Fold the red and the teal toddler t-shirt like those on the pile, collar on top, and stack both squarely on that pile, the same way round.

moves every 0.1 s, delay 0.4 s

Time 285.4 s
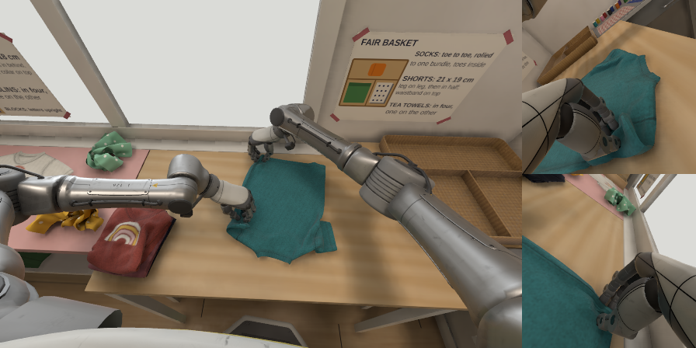C552 R499658394495600501403495523010t516534634i525563635m507557635r489561631e568592315 L486657333509600500400509499006t517461635i525437635m507442636r489442631e378587304 E509552

Rt501504500i500494500r500495500 Lt501497499i500507499m499503498
Rt500502499i500494498 Li500508498
R502503498500500500500t502520494i497489496m499492496 Lt502485495i498508497m499507496
Rt505536484i495483491m498488493 Lt504467487i496515493m499512494
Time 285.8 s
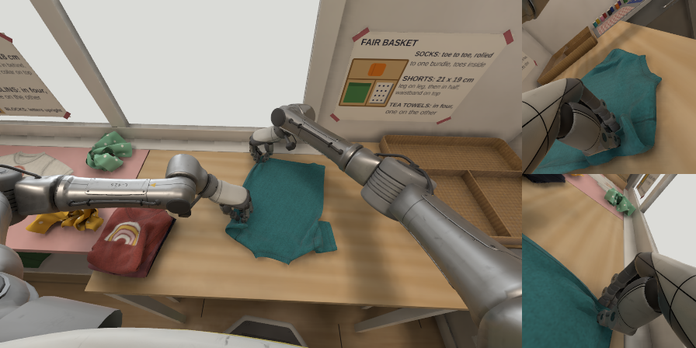C552 R499657394495600501403495523003t516537635i525558636m507554637r489555631e568593315 L485657333509600500400509499000t517459636i525441636m507444637r489448631e377586303 E509552

Rt507548474i494478487m498484490 Lt507453476i494522488m499516492
Rt507546475 Lt507451473i494525487m499517491
Rt506544475i493476487 Lt507453473
Rt506543476 Lt507454473
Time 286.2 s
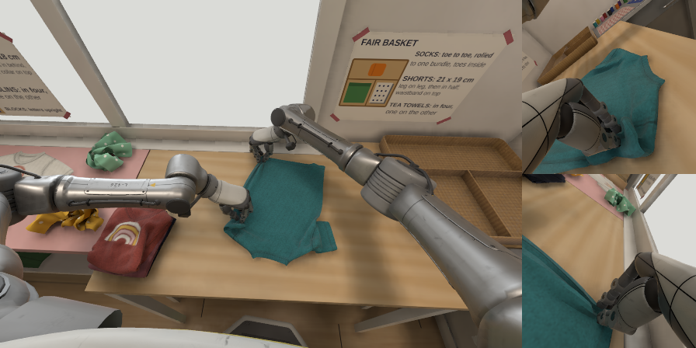C552 R499657394495600501403495523000t516537635i525553635m507553637r489551631e569593315 L485657333509600500400509499000t517459635i525444636m506445636r489448631e377586303 E509552

Rt506543476 Lt507455473i494526486
Rt506543476 Lt506455473
Rt506543476 Lt506455473
R501501499t506543476 L501499500t506455473
R501499498500500499500t506543476 L501496500500499500500t506455473
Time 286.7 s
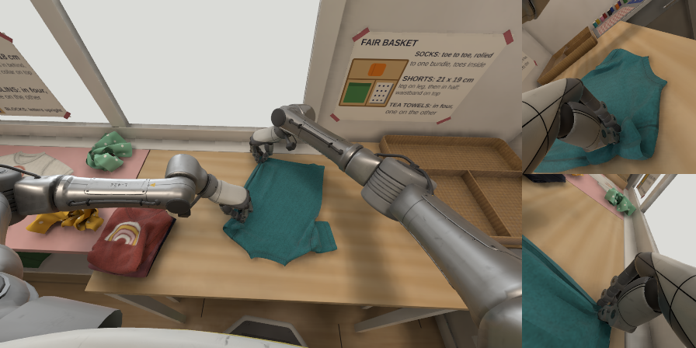C552 R499658394495600501403495523000t517542634i525555636m506554636r489551631e569593315 L485657333509600500400509499000t518454635i525443636m506445637r489448631e377586303 E509552

R501497498500500498500t506543476 L502492499500499499500t506455473
R502495498500500498500t506543476 L502489498t506455473
R502493498500500498500t506543476 L502488498501499499500t506455473
R501492498500500498500t506542476 L502489498t506456473
R501493499t506542476 L502491498t506457474
R501495499499500499500t506542476 L502494499t506458474
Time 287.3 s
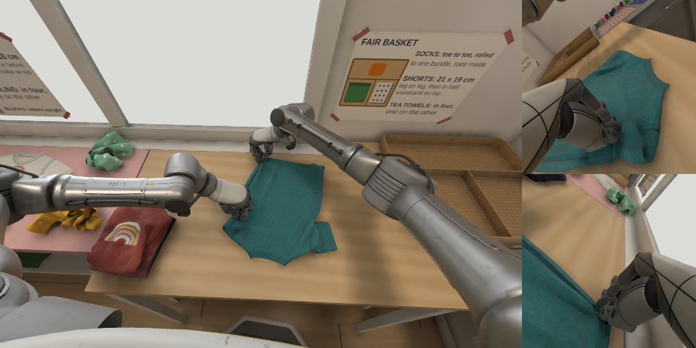C552 R500657393497600501403497523000t517542634i525555636m506554637r489551631e569592315 L485655332510600500400510498000t518454635i526443636m506445637r489448631e377586303 E509552

Rt506542476 L501497499t506458474
Rt506542476 Lt506458474
Rt506542476 L501499498t506458474
Rt506542476 Lt506458474
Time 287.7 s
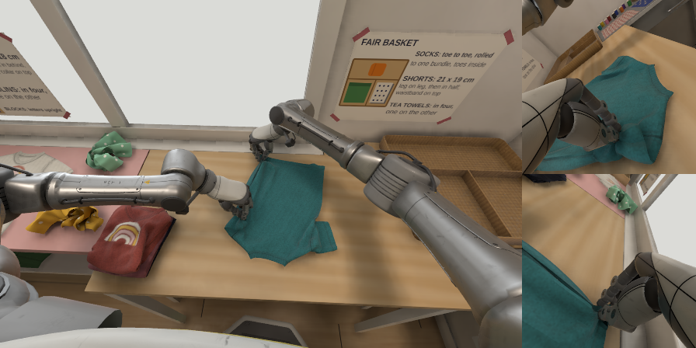C552 R500655393500600500403499523000t517542634i525555636m506554637r489551631e570591315 L486651332510599501401510497000t518452634i526441637m506446637r489448631e376584303 E509552

Rt506542476 Lt506458474
Rt506542476 Lt506458474
R501499498t506542476 Lt506458474
Rt506542476 Lt506458474
Rt506542476 Lt506458474
Rt506542476 Lt506458474
Rt506542476 Lt506458474
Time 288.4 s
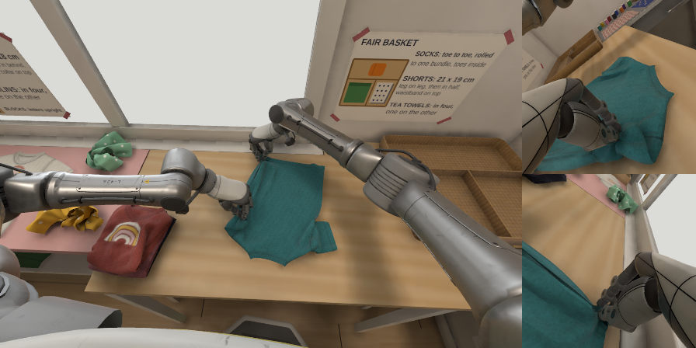C552 R500655393500600499403500523000t517542634i525555636m506554637r489551631e569591316 L486650332510599501401510497000t518452634i526441637m506446637r489448631e376584303 E509552

Rt506542476 L502499499t506458474
R502498498500500499500t506542476 L503497499500499499500t506458474
R502497498500500498500t506542476 L503494498t506458474
R502495498500500497500t506542476 L505491498500499498500t506458474
R502493498499500496500t506542476 L508488498500498497500t506458474
R503492498499500494500t506542476 L511488498500497496500t506458474
R504492498498500493500t506542476 L513489497500497496500t506458474
R504494498498500493500t506542476 L514490497500497496500t506458474
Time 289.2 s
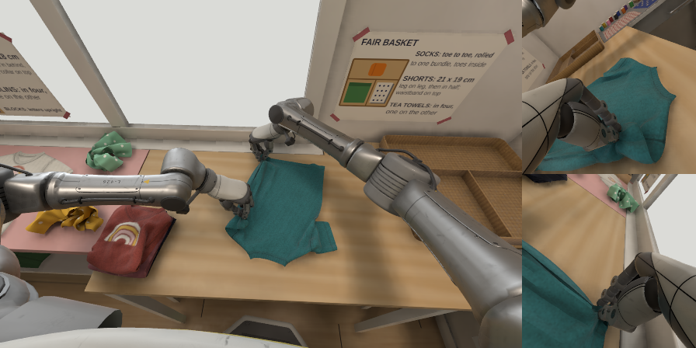C552 R501654393502600499403502523000t517542634i525555636m506554637r489551631e569590316 L486649332511599501401511497000t518452634i526441637m506446637r489448631e376584302 E509552

R504495498498500492500t506542476e491487507 L515492497501497496500t506458474
R505495499499500493500t506542476 L514495497501497496500t506458474e505511500
R505496499499500495500t506542476 L511497497501498497500t506458474
Rt506542476 L507498498500499498500t506458474
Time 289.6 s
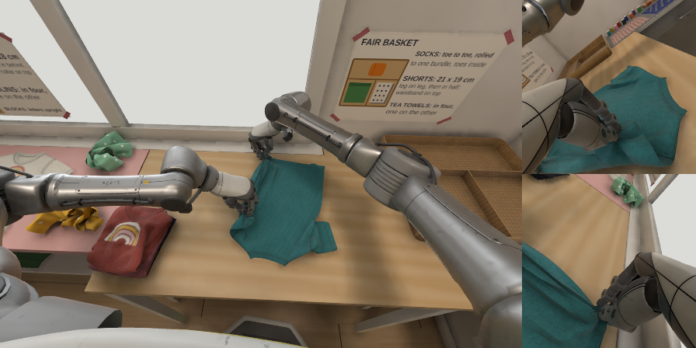C552 R502652393510599498403510523000t517542634i525555636m506554637r489551631e568587317 L491644332517599501402517493000t518452634i526441637m506446637r489448631e376586302 E509552

R501498498500500499500t506542476 Lt506458474
Rt506542476 Lt506458474
Rt506542476 Lt506458474
Rt506542476 Lt506458474
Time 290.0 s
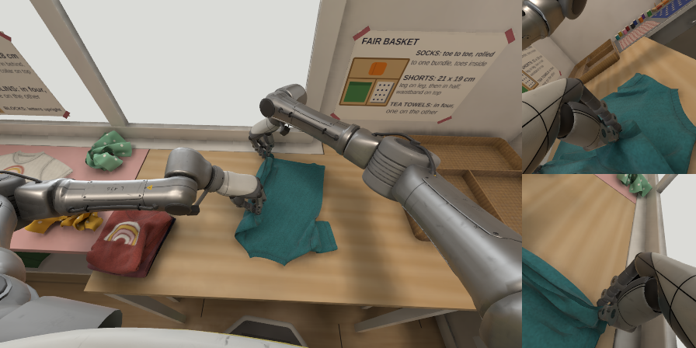C552 R504650393519598495405520522000t517542634i525555636m506554637r489551631e567583320 L496641331522598503403522489000t518452634i526441637m506446637r489448631e378590301 E509552

R502499498500500499500t506542476 L503500498501499499500t506458474
R503499498499500498500t506542476 L505500498501499498500t506458474
R504499498499500497500t506542476 L509500497501498497500t506458474
R505499498499500495500t506542476 L512502497501497496500t506458474
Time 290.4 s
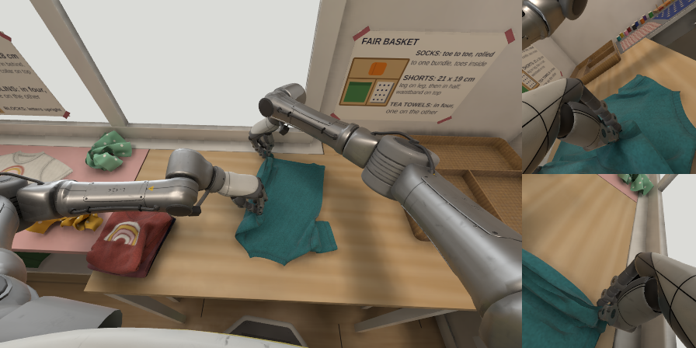C552 R504649393520598495405521522000t517542634i525555636m506554637r489551631e566583320 L497641331523597502403523489000t518452634i526441637m506446637r489448631e379591301 E509552

R506499498499500494500t506542476 L513504497501496495500t506458474
R506499498498500493500t506542476 L514505497501496494500t506458474
R505500498498500493500t506542476 L513506497501496494500t506458474
R505501498499500494500t506542476 L512508497502496494500t506458474
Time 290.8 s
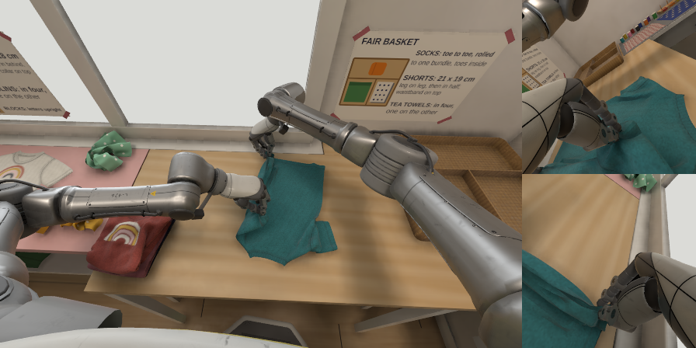C552 R505650392524597494406525522000t517542634i525555636m506554636r489551631e565582320 L500642331526597504404526487000t518452634i526441637m506446637r489448631e379594300 E509552

R506504498499500494500t506542476 L511510496502496494500t506458474
R506506498499500494500t506542476 L510512497501496495500t506458474
R504505498499500496500t506542476 L508511498501497496500t506458474
R503503498500500497500t506542476 L505509498501498497500t506458474
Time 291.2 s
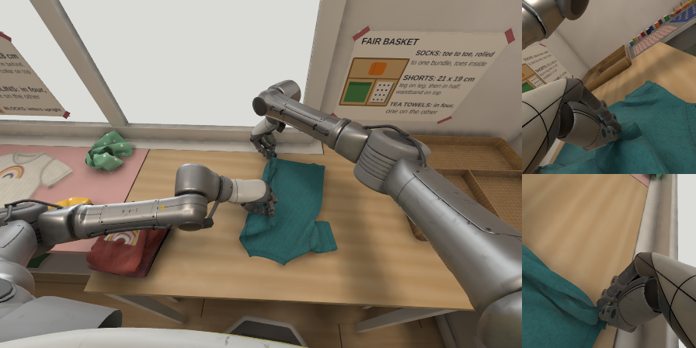C552 R508650392534594492409535521000t517542634i525555636m506554636r489551631e561580321 L506644330534594507408535482000t518452634i526441637m506446637r489448631e383604294 E509552

R502502498t506542476 L503504498501499498500t506458474
Rt506542476 Lt506458474
Rt506542476 Lt506458474
Rt506542476 Lt506458474
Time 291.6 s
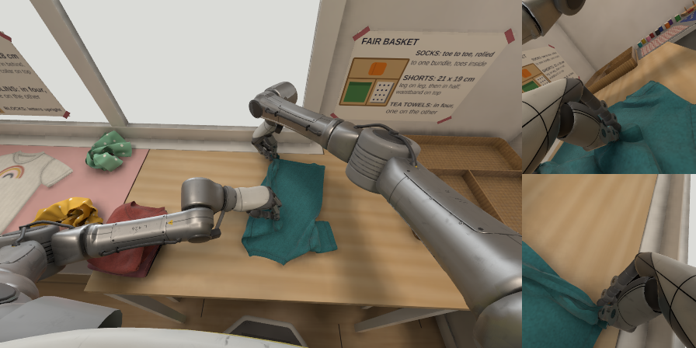C552 R510652392540591490411541521000t517542634i525555636m506554636r489551631e557579321 L509649330540591510412541478000t518452634i526441637m506446637r489448631e386613287 E509552

Rt506542476 Lt506458474
R501499498500500502500t506542476 Lt506458474
R501498498501500504500t506542476 Lt506458474
R502498498502500508500t506542476 L501500499500499501500t506458474
R502498498503500512500t506542476 L502500499500499502500t506458474
R502499498504500515500t506542476 L502500499500500502500t506458474
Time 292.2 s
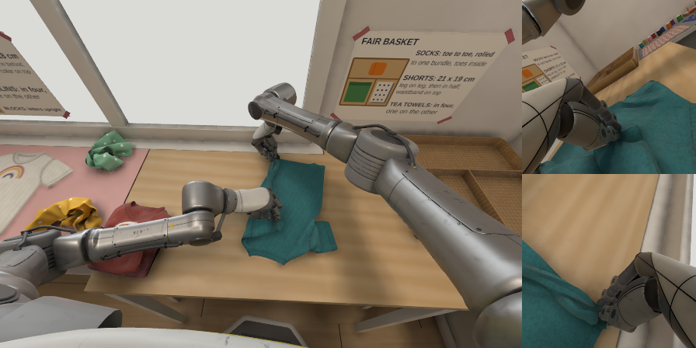C552 R510653392541591490412542521000t517542634i525555636m506554636r489551631e556579321 L510650330541591511412542477000t518452634i526441637m506446637r489448631e387614285 E509552

R502499498504500517500t506542476 L502499499499500502500t506458474
R502499498504500518500t506542476 L501499499499500502500t506458474
R502499498504500518500t506542476 L501500499500500502500t506458474
R503499498504500518500t506542476 L501500498500500502500t506458474
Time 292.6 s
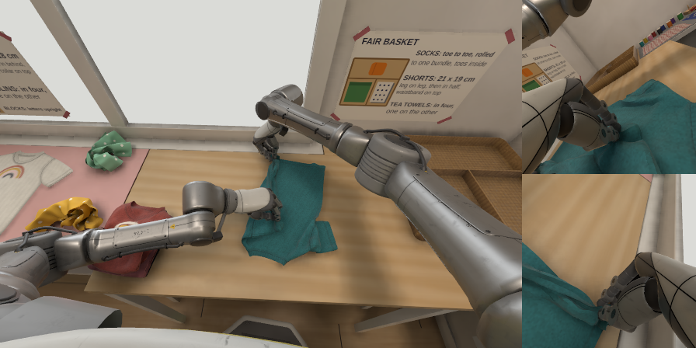C552 R510653392531595493408531522000t517542634i525555636m506554636r489551631e564582320 L510650330540591511412541477000t518452634i526441637m506446637r489448631e388615285 E509552

R503500497504500518500t506542476 L501500498499500502500t506458474
R504500498504500517500t506542476 L501500499499500502500t506458474
R503501498504500517500t506542476 L501500499500500503500t506458474
R504501498504501517500t506542476 Lt506458474
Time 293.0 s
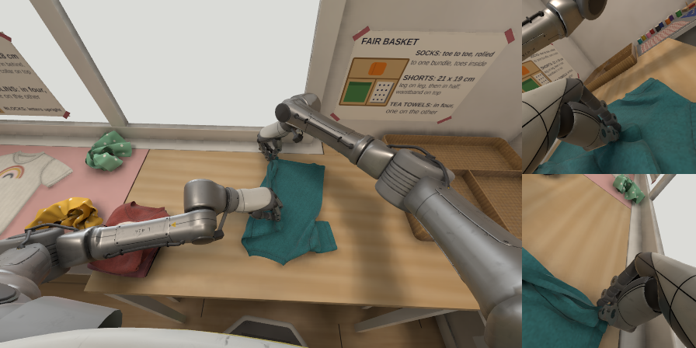C552 R509653392506600499403506523000t517542634i525555636m506554637r489551631e576589316 L510650330537592510411538476000t518452634i526441637m506446637r489448631e388615287 E509552

R504502498504501516500t506542476 L501500499500500502500t506458474
R503501498503500513500t506542476 Lt506458474
R501501498502500510500t506542476e498505497 L501499499499500501500t506458474
R501500498502500506500t506542476 Lt506458474
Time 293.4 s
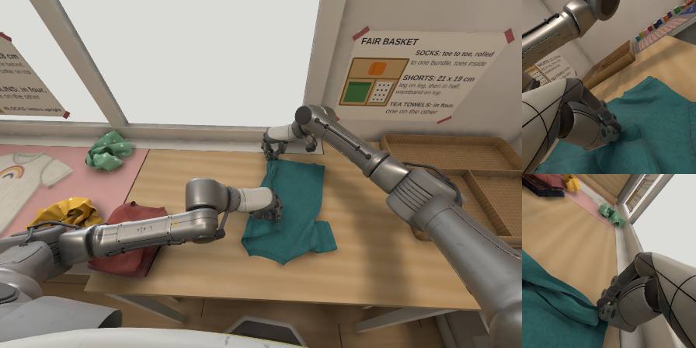C552 R509653392480598505405479522000t517542634i525555636m506554637r489551631e582597310 L510651330534594509409535476000t518452634i526441637m506446637r489448631e389615288 E509552

R501500498t506542476 Lt506458474
Rt506542476 Lt506458474
Rt506542476 Lt506458474
Rt506542476 Lt506458474
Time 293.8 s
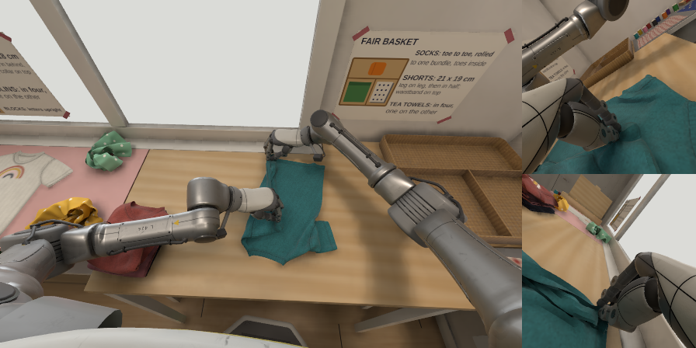C552 R509654392461592509411460521000t517542634i525555636m506554637r489551631e584603306 L510651330532594508409533476000t518451634i526441637m506446637r489448631e389614289 E509552

Rt506542476 Lt506458474
Rt506542476 Lt506458474
Rt506542476 Lt506458474
R500499498t506542476 Lt506458474
Rt506542476 Lt506458474
R500499499t506542476 Lt506458474
Rt506542476 Lt506458474
Rt506541477m499485491r500501500 Lt506460475i493527486
R501499498499500500500t503526487i497488493m500495495r500509501 Lt502476487i496515492m500505494r499492501
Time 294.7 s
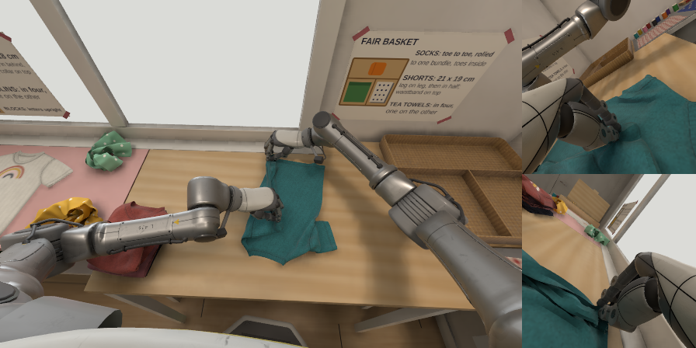C552 R509654392459591510412458521000t517542634i525555636m506554637r489551631e584603305 L510651330532594508409533476000t518451634i526441637m506446637r489448631e389614289 E509552

R501498498499500499500t499499498i499510500m501514500r500518501 L501499499500500501500t498505498i498494498m501487498r499482501
R502498498500500498500t497481500i501524501m501527501r500522501 L502499500t496526501i499481500m501477500r500478501
R503498498500500498500t496476501i500521500m500523500r500521500 L503499500500500501500t495530501i498480499m501481499r500478500
R503498498500500498500i499516499m499514498r500513499 L504500500500500501500t496524501i499484500m500485500r500487499
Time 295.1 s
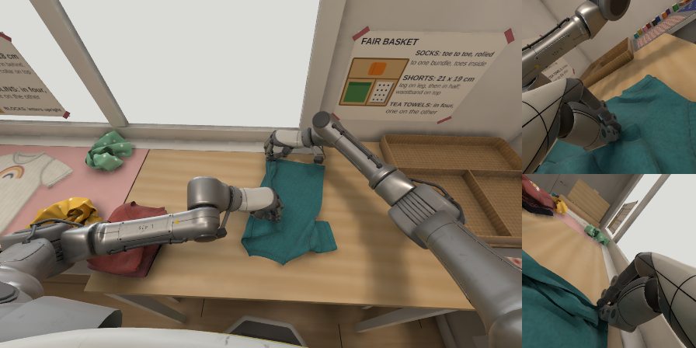C552 R509654392459591510412458521000t517542634i525555636m506554637r489552631e584603305 L510651330532594508409533476000t518451634i527441637m506446637r489448631e389614289 E509552

R503498499499500498500t499492500i499505499m499503498 L504500500500500502500t499508499i499495499m500494499r500494499
R503498498499500497500t499497500 L504499500t500501500
R504498498499500496500m500499500 L505499500500500501500i500501500
R504498498499500492500 L505499500500500501500
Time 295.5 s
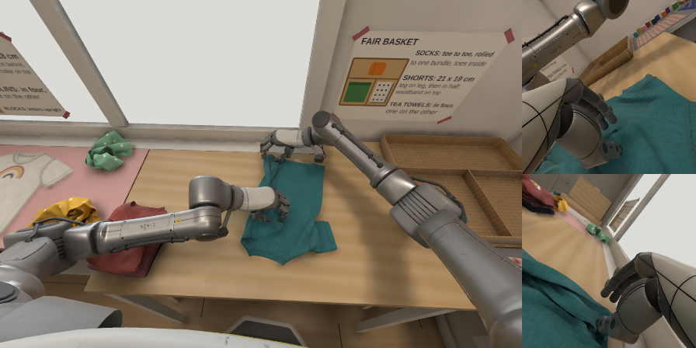C552 R510654392461592509411460521037t514525634i526577636m507579636r489577632e585602305 L510651330531595508408532476036t514475634i525422635m507424635r489423632e390614290 E509552

R503497498497500488500 L505500500500500502500t500499500
R502497499496500485500 L505500500500500502500
R501498499496500484500t500501500 L506500500499500502500
R502498498496500483500 L507499500499500502500
